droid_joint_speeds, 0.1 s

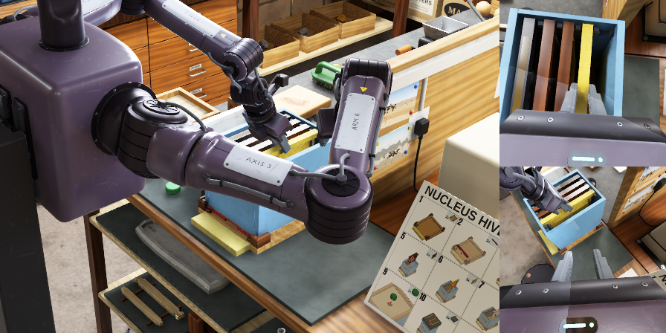R joints 73 68 -62 109 -65 11 -107, 531 -188 370, 32 56 -76, 87 -50 0, 35. L joints 99 15 -117 88 -56 -20 -17, 604 39 223, 51 1 -86, 2 -100 1, 18. Torso joints 934. Base. Camera -483 -1093 1148, 56 64 -53, 76 -65 2

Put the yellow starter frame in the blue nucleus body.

[0.00, -0.01, 0.00, -0.01, 0.00, 0.00, 0.00, 0.68, -0.01, -0.05, -0.03, -0.01, -0.01, -0.08, 0.02, 0.74, -0.001, 0.000, 0.000, 0.00]
